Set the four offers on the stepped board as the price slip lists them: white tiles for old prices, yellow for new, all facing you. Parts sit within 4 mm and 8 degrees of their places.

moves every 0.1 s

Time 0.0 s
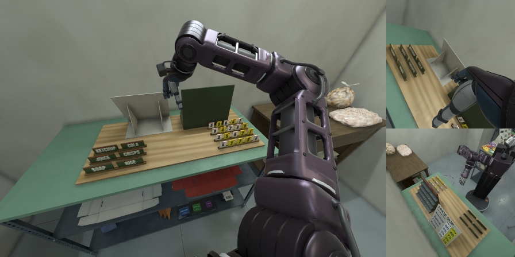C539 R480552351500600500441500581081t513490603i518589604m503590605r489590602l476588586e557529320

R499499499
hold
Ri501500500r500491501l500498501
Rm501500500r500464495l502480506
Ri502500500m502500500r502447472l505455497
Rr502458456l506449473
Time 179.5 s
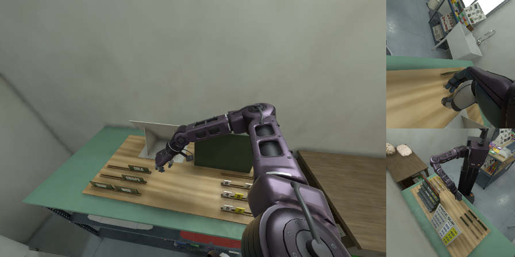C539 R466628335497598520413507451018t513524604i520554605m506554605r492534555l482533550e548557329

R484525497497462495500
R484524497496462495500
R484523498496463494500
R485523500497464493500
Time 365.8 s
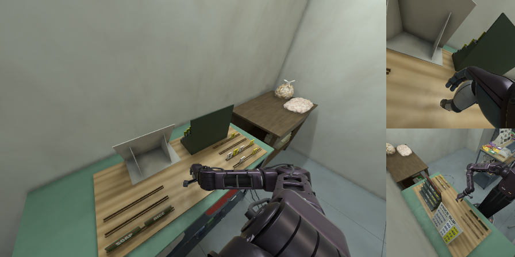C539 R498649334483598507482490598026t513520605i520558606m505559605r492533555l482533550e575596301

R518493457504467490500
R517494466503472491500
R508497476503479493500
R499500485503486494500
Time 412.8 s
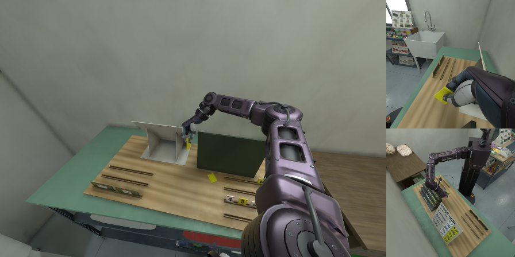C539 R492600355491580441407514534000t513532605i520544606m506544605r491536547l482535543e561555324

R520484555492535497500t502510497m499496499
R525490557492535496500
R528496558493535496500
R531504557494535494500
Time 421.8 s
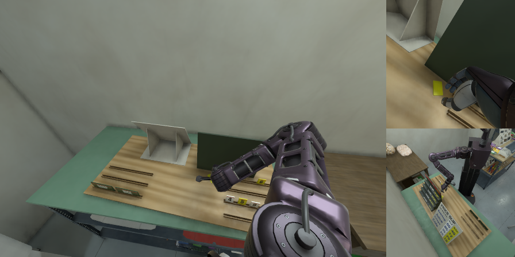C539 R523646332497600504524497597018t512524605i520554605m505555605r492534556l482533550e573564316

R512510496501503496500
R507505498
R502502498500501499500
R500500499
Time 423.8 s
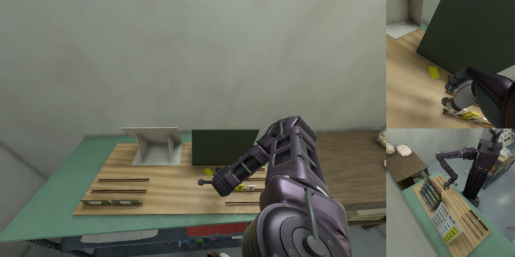C539 R527649331500600505527495596018t512524605i520554605m505555605r492534556l482533550e569562321

B527555426
B529558422
B530558422
B530558422
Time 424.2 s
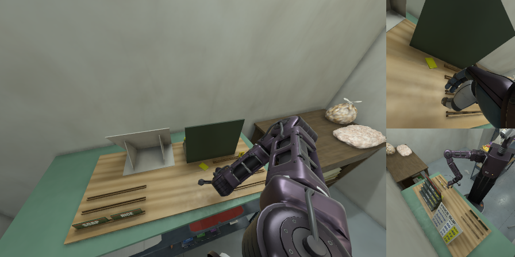C539 R527649331500600505527495596018t512524605i520554605m505555605r492534556l482533550e569562319

B528555424
B526552429
B523548436
B520543442
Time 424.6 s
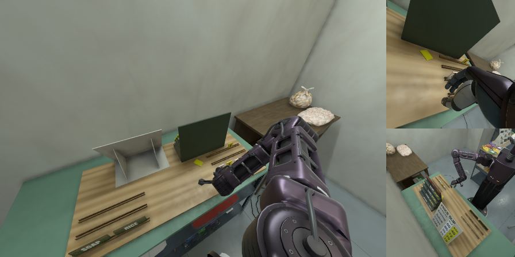C539 R527649331500600505527495596018t512524605i520554605m505555605r492534556l482533550e570562319

B517536452
B513528462
B509520473
B505512484
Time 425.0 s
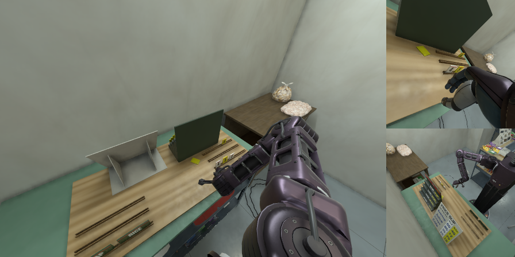C539 R528649332500600505527495596018t512524605i520554605m505555605r492534556l482533550e571562319

hold
hold
hold
hold
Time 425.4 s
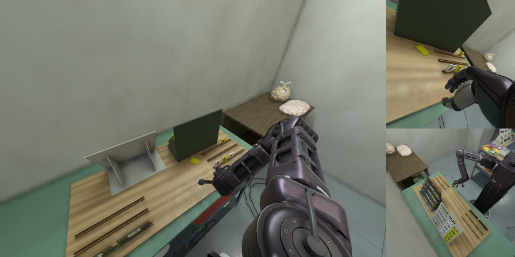C539 R527649331500600505527495596018t512524605i520554605m505555605r492534556l482533550e569562318

hold
hold
hold
hold
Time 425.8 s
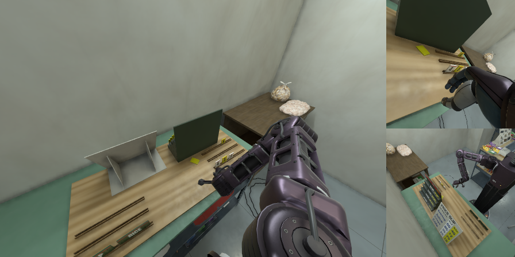C539 R527649331500600505527495596018t512524605i520554605m505555605r492534556l482533550e570562319

Ri499501500
Rt500494501i499508501m500494496
Rt500482502i498521502m499485484
Rt500472500i497529500m499484471
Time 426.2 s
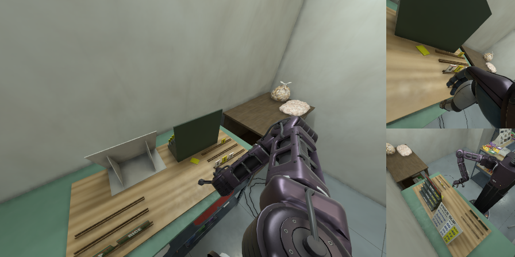C539 R527649331500600505527495596031t512513606i519570608m504543594r492534556l482533550e570562318

Rt501473498i495525497m501491467
Rt501482497i495514496m501496478
hold
Rt500497499i498502499m500499495
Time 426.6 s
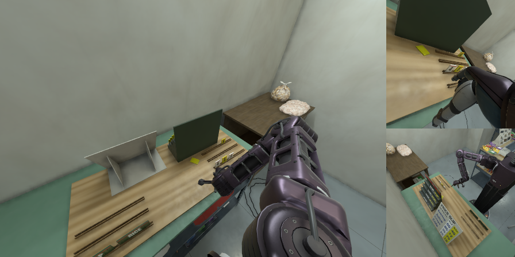C539 R527649331500600505527495596059t513490604i513587605m505536566r492534556l482533550e570562318

Rm500500496
R498500502t499507501i499494500
R494500508500501500500t500511498i500488493e499503500
R489500515500502500500t500514492i500487490e498505501
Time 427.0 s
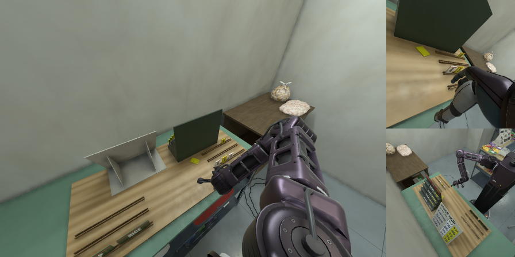C539 R526649333500600505528495596044t513499603i513576602m505536563r492534556l482533550e569563319

R485501523499502501500t500512487i500490487e495504503
R481503531499503501500t500507490i500497494e489506506
R476505539499504502500t499503494i500498496
R474507543499505502500t499501500i500498499
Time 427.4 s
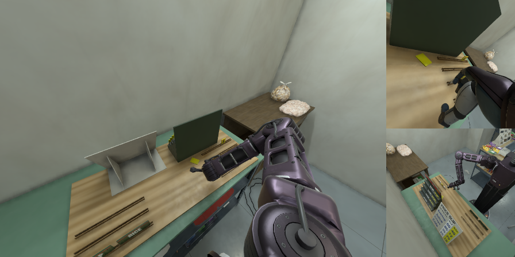C539 R518651346499600503532497595031t513509592i513569592m505536562r492534556l482533550e565565321

R472509546500505502500t500499500i500499499
R472511545500505502500t500501499
R473513544500505502500
R475513541499504502500e463508511
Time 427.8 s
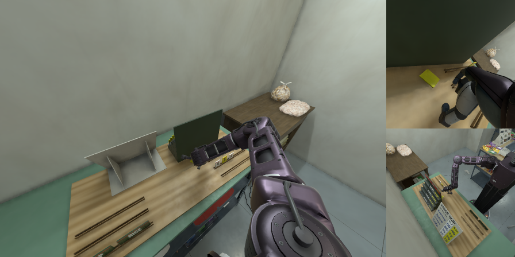C539 R508656364496600502539499592030t513510591i513569591m505536562r492534556l482533550e552568326

R478513535500503501500
R482511527500502501500
R488510519
R492507512501501500500
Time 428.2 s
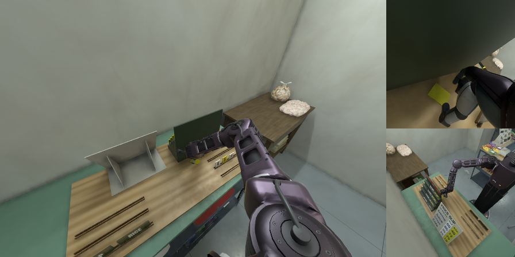C539 R501660374495600502541501591030t513510591i513569591m505536562r492534556l482533550e541571329

hold
hold
R500499499
hold
R500500499
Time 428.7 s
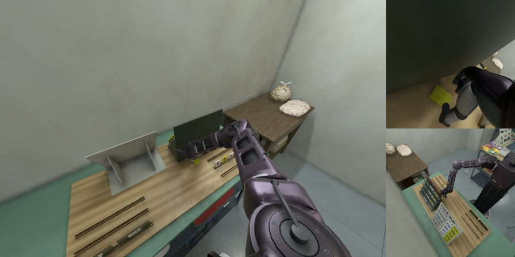C539 R501661375495600502542500591030t513510591i513569591m505536562r492534556l482533550e538573329

R500506499
R499513498
R499518498
R499517498
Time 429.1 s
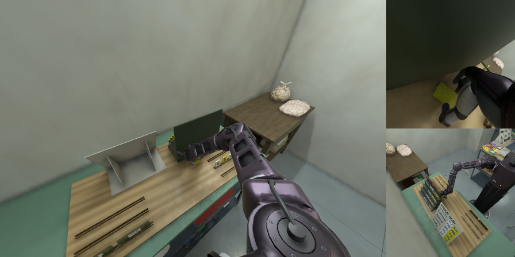C539 R501666375496600502542500591030t513510591i513569591m505536562r492534556l482533550e537576328

R499512498
hold
hold
R500499499
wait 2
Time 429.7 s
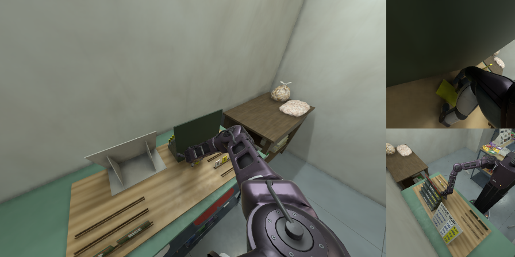C539 R501669375495600502542500591030t513510591i513569591m505536562r492534556l482533550e535578328

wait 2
R501499498
hold
R500499499
hold
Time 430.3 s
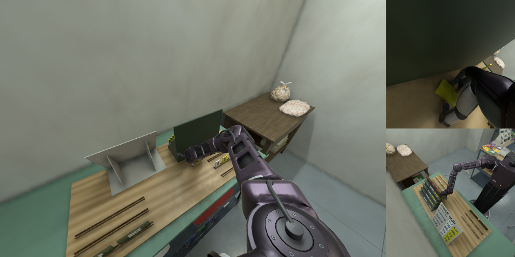C539 R501669375496600502542500591030t513510591i513569591m505536562r492534556l482533550e536578328

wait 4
R499500499
R499501499
hold
R500501498
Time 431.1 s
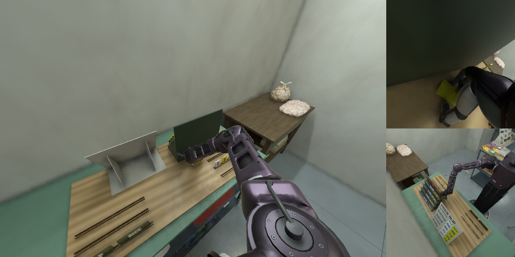C539 R501669375495600502542500591030t512510591i513569591m505536562r492534556l482533550e535578328

Rt501500500
Rt501505500i501495500
hold
Rt501505500i501495500
Ri500495500
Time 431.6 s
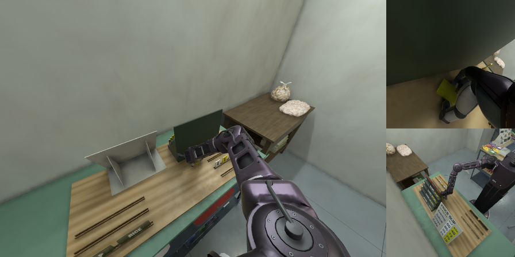C539 R501669375495600502542500591023t513514591i514563591m505536562r492534556l482533550e535578328

R500500500t500503500i500495500
Ri500495500
Rt500498500i500499500
Rt500501499i500498499m500500499r500500499l500500499
R499501499t500503499i500497499m500500497r500500497l500500498
Rl501500498
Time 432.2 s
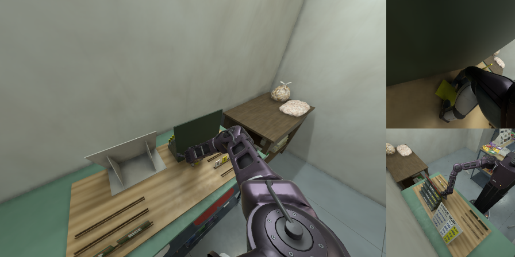C539 R501669375495600503542500591020t513516590i514560591m505536560r492534554l482533549e535578328

Rt500504500i500496500m500500497r500500497l501500498
R500500499i501495499m500500497l501500498
Rr500500498l500500498
R500500499m500500497r500500498l500500498
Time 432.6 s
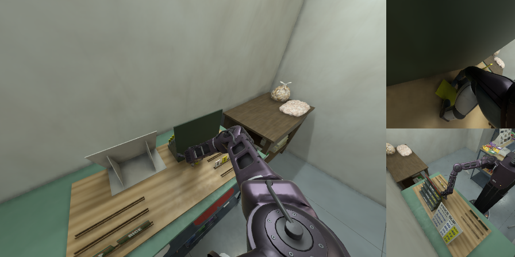C539 R501669375495600503542500591019t513516591i514560592m505537557r492533551l482533546e535578328

R499499499
R500497499
R500494499m500501498r500501499l500501499
R500491499
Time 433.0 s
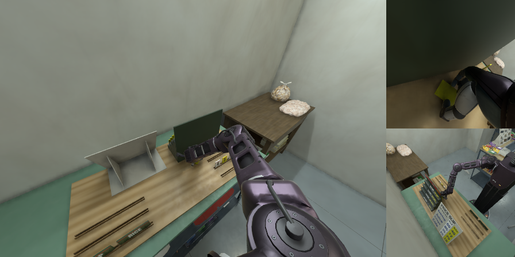C539 R501668375495600502541500591019t513516591i514560592m505537555r492534550l482533545e536578328

R501490500500502501500
R504490501501504502500
R507492502502506503500r500501499l500501499
R509494503502507503500
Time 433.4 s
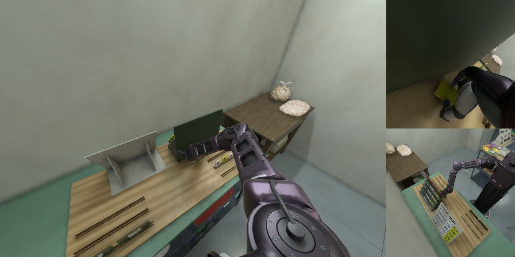C539 R502665376493600504546500589020t513516591i514560592m505538554r492535549l482534544e538576328

R511496503502508504500
R512497503502510504500
R513498504503510504500
R513498504503511504500
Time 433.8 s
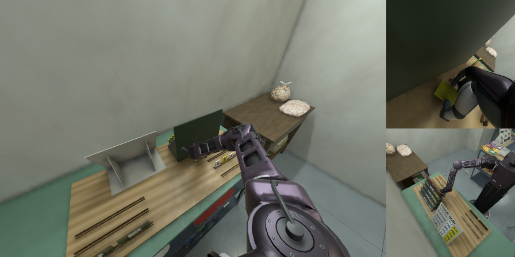C539 R507664378488599509558500582020t513516591i514560592m505538554r492535548l482535544e542576328

R513499504504511504500
R513499504504511504500
R513499504504510504500
R512499504504510504500
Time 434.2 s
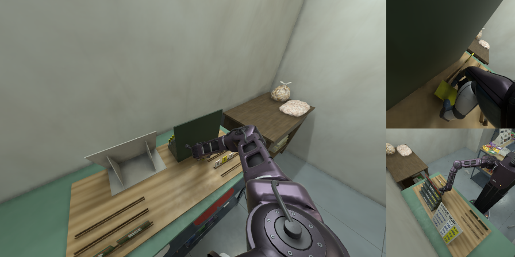C539 R512663380484598515569500572020t513516591i514560592m505538554r492535548l482535544e544577327

R512500503504510504500e502500500
R511501503504510503500
R510500503503509503500
R509501502503508502500
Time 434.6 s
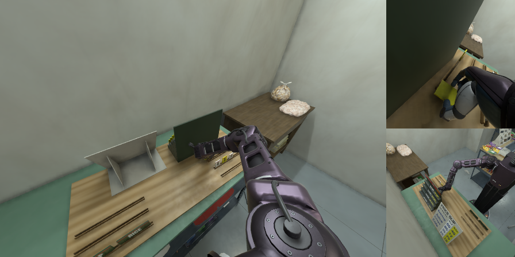C539 R516664382482596522578500563020t513516591i514560592m505538554r492535548l482535544e545577326

R508500502503506502500
R506500502502505501500
R504499501501503501500t501503498
hold
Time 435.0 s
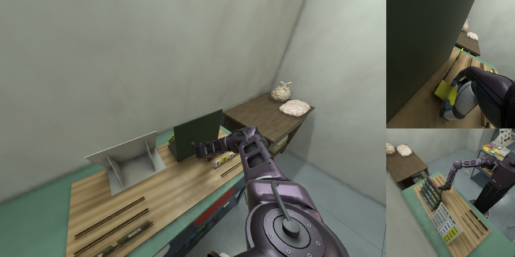C539 R519664383482595525581500558020t514517591i514560592m505538554r492535548l482535544e546578326

hold
hold
R499500499
R500503499
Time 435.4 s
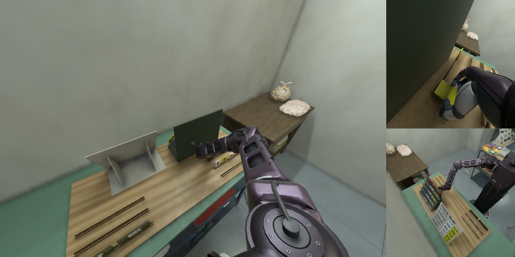C539 R519664383482595525581500558020t515517591i514560592m505538554r492535548l482535544e546578326

R500505499
R500505499
R500504499
R500503499
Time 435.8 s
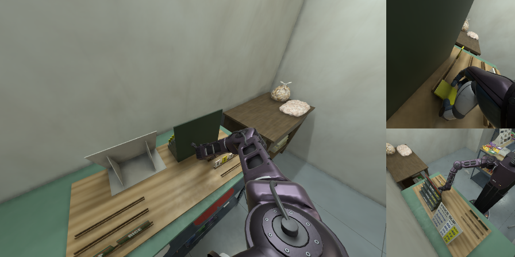C539 R519666383482595525581500558020t515517591i514560592m505538554r492535548l482535544e545579326

R500503499
R500503499
hold
R500499499
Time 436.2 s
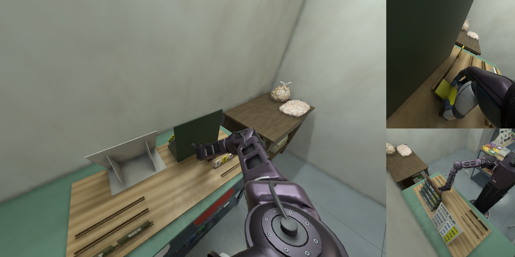C539 R519667383482595526581500558020t515517591i514560591m505538554r492535548l482535544e545580326

hold
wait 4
Rt499501499i500497499
Rt500501500i500499500
Rt500498500i500502500
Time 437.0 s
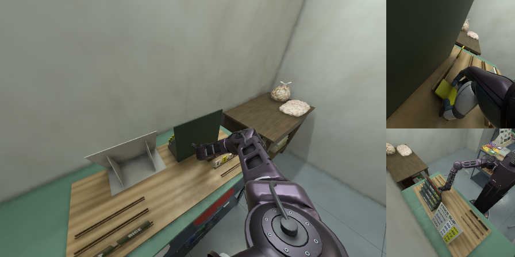C539 R519667383482595525581500558020t515517591i514560592m505538554r492535548l482535544e545579326

Rt500496500i500504500
Rt498493500i499509500m500500502r500500501l500500501
Ri499507500m500499504
Rt499497500i499504500m500500505r500498503l501498503
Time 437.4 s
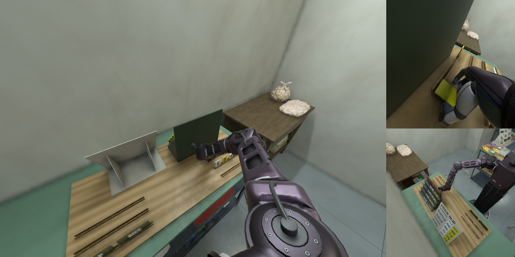C539 R519667383482595525581500558030t513510591i513568592m505537557r492535549l482535545e545579326

Rm500500505r500499505l500499503
R499498498m500500504
R500494497l500500501
R500490497m500500502r500500502l501499503
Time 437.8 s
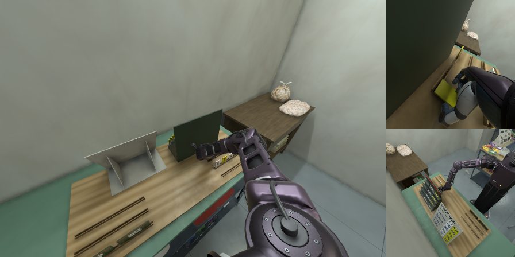C539 R519666382482595525581500558030t513510591i513569592m505537561r492534554l482534548e545579326

R500485498498501498500
R500482498497502497500l500500501
R500482497497502497500l500500501
R500486497497501498500
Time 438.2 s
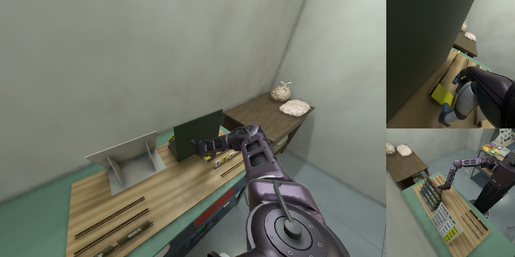C539 R519660382485596522582499557031t513510591i513569592m505537562r492534555l482533550e547575326

hold
hold
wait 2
Rt500499502i500502503m500500502
Rt502495509i501508510m499503517
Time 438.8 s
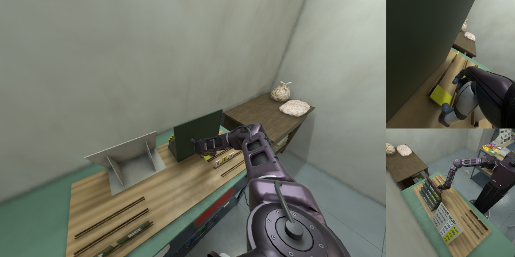C539 R519659382486597521583500557031t513509591i513570593m505537563r492534555l482533550e548574326

Rt501488512i504515512m499517534
Rt500483509i505515508m500545537
Rt499486504i505510503m501544524
Ri504503500m501533507
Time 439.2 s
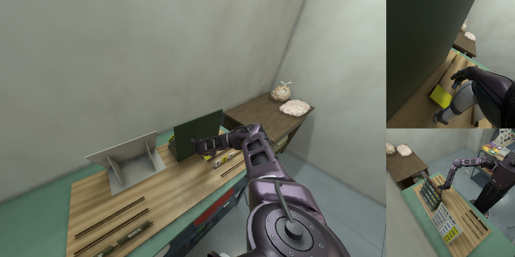C539 R519659382486597521583500557069t514494604i517587604m504566603r492534555l482533550e548575326

Rt499497500i502501500m501515500
hold
Rt499504501i500497500m500495500
R499500500501501500500t500514501i500488500m500488500
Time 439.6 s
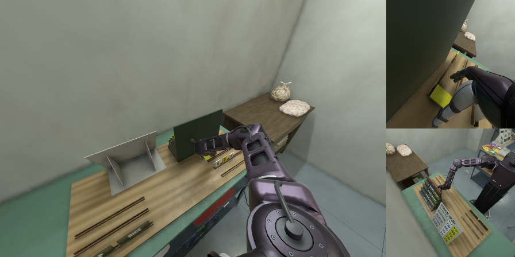C539 R519659382486597521582500557081t513489603i520588605m505589605r492534555l482533550e548575326

R498502501501502500500t500513501i500487500m500488500
R498504501i500489500m500488500
R498506501t500506500m500495500
R498507501i500495500m500495500
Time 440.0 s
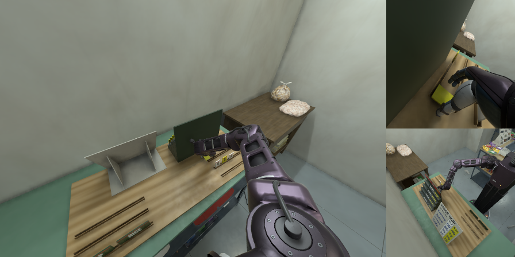C539 R519660382486597522584499555054t513505606i519572605m505572605r492534555l482533550e546576326

R498508501t500503498m500496500
R499507501t500498500i500497500
R499506500t500505500i500495500m500495499r500500499l500500498
R499504500t500502500i500499500m500499500r499500500l500500499
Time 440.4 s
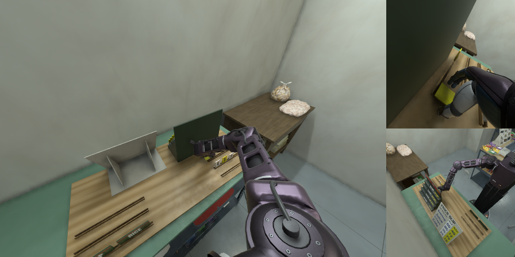C539 R518664383486597522583499555049t513506605i519567605m505568605r492534555l482533550e544578326

R499503500t500507500i500499500m500498500r500500499
Rt500501500i500502500m500502500r500500501l500500501
R499501499
Rt500499500m500502500
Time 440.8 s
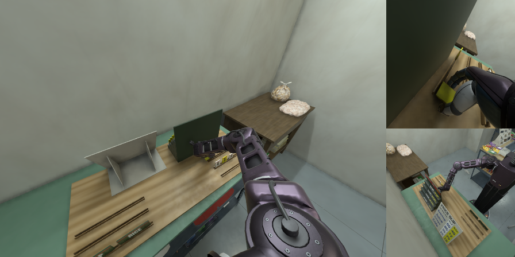C539 R518665383486597522583499555045t513510605i519568605m505568605r492534555l482533550e543579326

Rt500505500i500495500m500495500
Rm500495500
Rm500495500
Rt500504500i500495500m500495500
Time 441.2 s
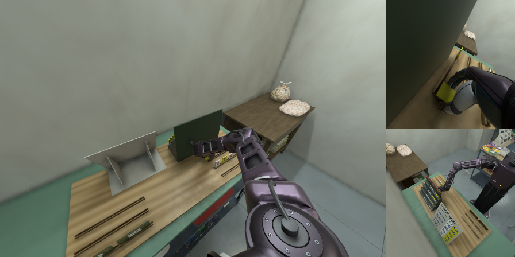C539 R518665383486597522583499555037t513514605i519564605m505564605r492534556l482533550e543579326

Rt500504500i500495500
Rt499500500i500495500m500495500
Rt500504499i500499500m500499500
R500499499t501509498i500498499m500498499r500500498l500500498
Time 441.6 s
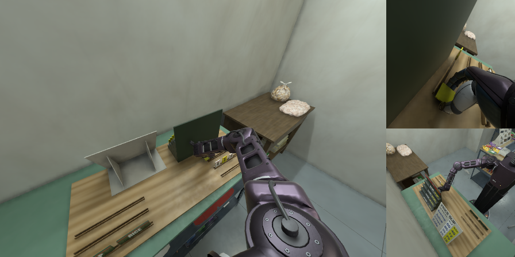C539 R518665384486597522583499555034t512514605i520560606m505560605r492534556l482533550e543579326

R500498499t501515497i500497499m500497498l501500498
R500496499t501513498i500495499m500495498r500500497
R500494499i499493499m500493498l501500498
R500492498r500500498
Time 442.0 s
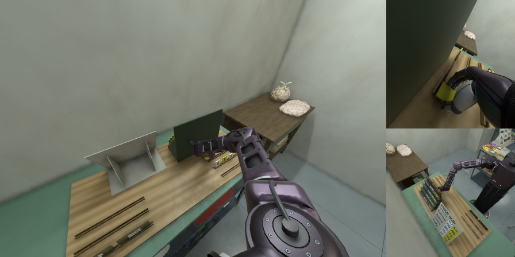C539 R518664384486597522583499555032t513517604i520561605m506561605r492534553l483533548e543578326

R500491498r500500498l500500498
R501490497
R501489496m499494499r500500498l500500498
R502489495e508491500
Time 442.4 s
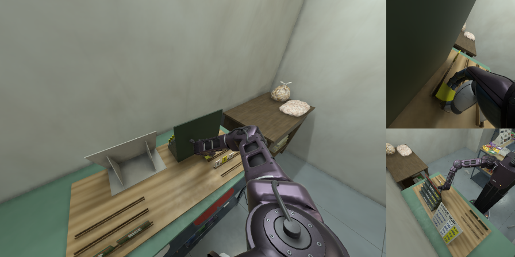C539 R519660383486597522583499555032t513516605i519561605m505561605r492534551l482533546e546576326

R502492495r500500498l500501498e506492500
R501496496
R501498498
Rr500501499l500501499
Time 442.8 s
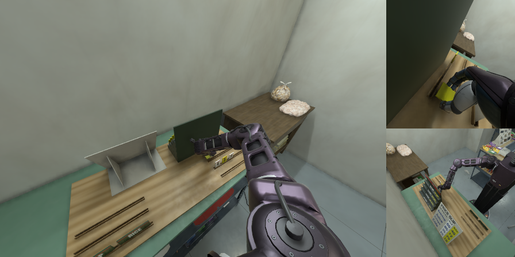C539 R519658382486597522583499555032t513516605i519561605m505561605r492534549l482534544e547574327

hold
hold
R502496498502500501500
R505492498504500502500r499501499
R510487497506500504500
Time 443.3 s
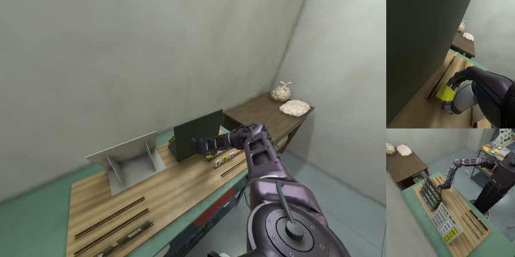C539 R521657382485596525583499555032t513516605i519561605m505561605r492535548l482535543e549574326

R514485496507500505500
R518484496508500506500
R520484495509500506500
R521486495509500506500
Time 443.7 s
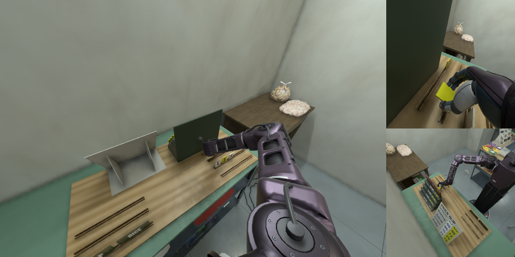C539 R527651381478591534584499555032t513516605i519561605m505561605r491535547l482535543e560570323

R521488495508500505500
R520490496507500505500
R518492496507500504500
R515494496506500504500
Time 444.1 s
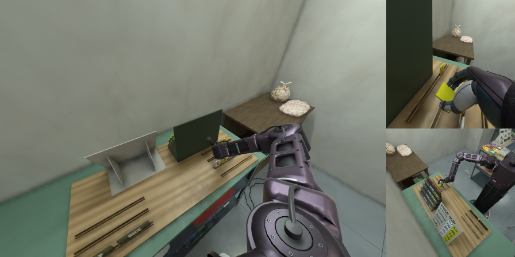C539 R535647380472585544584499555032t513516605i519561605m505561605r491535547l482535543e569568318

R513495496505500504500
R512496497504500503500
R511497498504500502500
R510497498504500502500
